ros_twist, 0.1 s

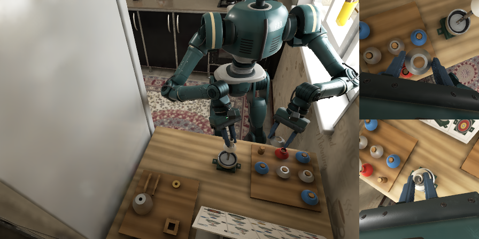R 512 -201 164, 49 21 -85, 40 -92 0, 19. L 512 -9 143, 30 -36 -88, -79 -62 -1, 57. Base. Camera 987 -394 820, -68 0 -73, 6 100 -6

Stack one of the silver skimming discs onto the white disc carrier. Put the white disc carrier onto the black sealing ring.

right_twist: {linear: {x: 0.001, y: 0.001, z: -0.077}, angular: {x: 0.00, y: 0.00, z: 0.00}}
right_gripper: {position: 0.012}
left_twist: {linear: {x: 0.000, y: 0.000, z: 0.000}, angular: {x: 0.00, y: 0.00, z: 0.00}}
left_gripper: {position: 0.051}
cmd_vel: {linear: {x: 0.000, y: 0.000}, angular: {z: 0.00}}
